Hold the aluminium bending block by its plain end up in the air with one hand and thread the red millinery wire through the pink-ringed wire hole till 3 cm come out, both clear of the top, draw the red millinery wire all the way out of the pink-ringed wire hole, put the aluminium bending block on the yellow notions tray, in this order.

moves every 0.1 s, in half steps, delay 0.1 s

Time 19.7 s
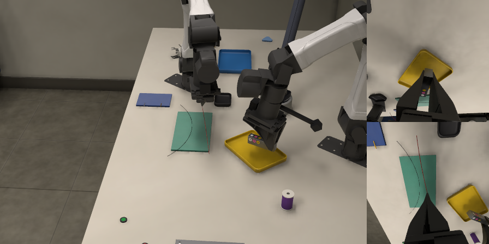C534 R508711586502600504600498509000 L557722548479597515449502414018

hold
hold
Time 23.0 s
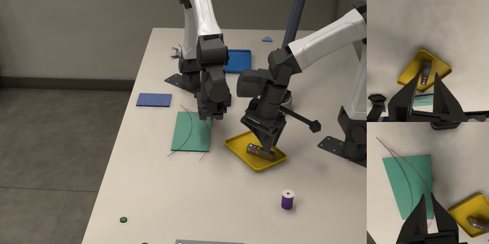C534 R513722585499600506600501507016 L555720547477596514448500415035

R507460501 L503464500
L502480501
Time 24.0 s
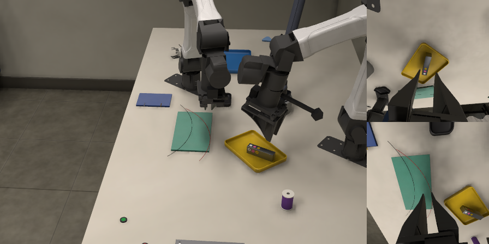C534 R513714585499600505600501507016 L556713547477596514448500415035

hold
hold
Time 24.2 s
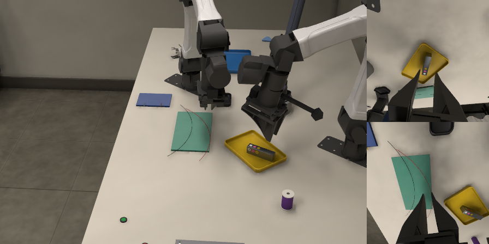C534 R513714585499600505600501507016 L556713547477596514448500415035

done
